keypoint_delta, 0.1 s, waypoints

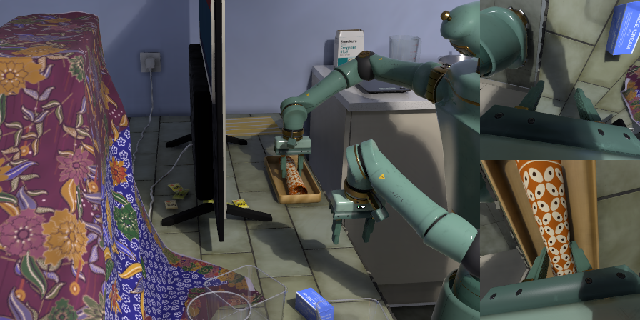R 165 747 1854, -1 100 0, -99 -1 -11, 41. L 247 651 1233, -4 97 25, -99 -1 -14, 60. Base. Camera 776, 0 35 94, 100 0 0

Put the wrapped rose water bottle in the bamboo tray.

R500501499520500503478499499 L499500499501500501501500500 B500501500
